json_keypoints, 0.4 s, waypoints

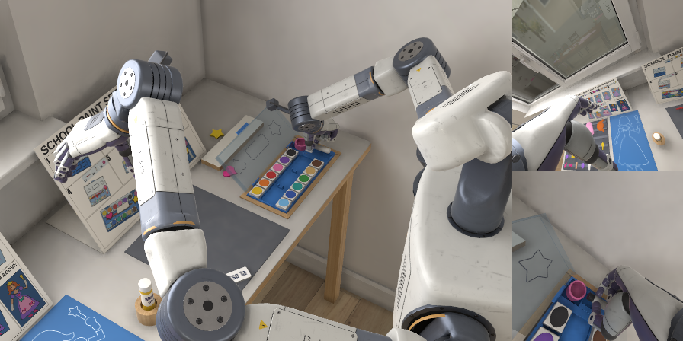R 364 -690 20, 0 0 -100, -34 -94 0, 3, tips 17 33 107, 18 58 109, 6 45 63, -10 43 56, -22 42 51. L 625 -10 518, 0 0 -100, -100 0 0, 96, tips 15 12 123, 21 -106 124, 4 -106 125, -13 -107 122, -28 -104 102. Base. Camera 204 746 1310, 16 -70 -69, -98 -21 -1
{"right": {"points": [364.3, -689.5, 140.0, 368.0, -678.9, 20.0, 360.2, -700.8, 20.0], "thumb": [17.2, 33.0, 106.8], "index": [18.2, 57.7, 108.7], "middle": [6.2, 44.8, 62.8], "ring": [-10.0, 43.3, 55.7], "little": [-21.9, 41.6, 51.4]}, "left": {"points": [625.3, -9.6, 638.2, 567.2, -9.7, 518.2, 683.2, -9.5, 518.1], "thumb": [15.1, 12.0, 123.1], "index": [21.1, -105.7, 124.2], "middle": [4.0, -106.2, 125.3], "ring": [-12.5, -106.9, 121.5], "little": [-28.1, -104.4, 102.2]}, "base": [0.0, 0.0, 0.000]}

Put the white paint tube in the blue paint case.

{"right": {"points": [360.4, -687.2, 131.0, 365.1, -678.3, 11.0, 357.3, -696.7, 11.0], "thumb": [18.2, 38.0, 104.8], "index": [19.3, 51.4, 105.5], "middle": [6.2, 44.8, 62.7], "ring": [-10.2, 43.6, 55.5], "little": [-21.8, 41.6, 50.4]}, "left": {"points": [625.0, -10.0, 638.3, 567.0, -10.1, 518.4, 683.0, -9.9, 518.3]}, "base": [0.0, 0.1, 0.000]}
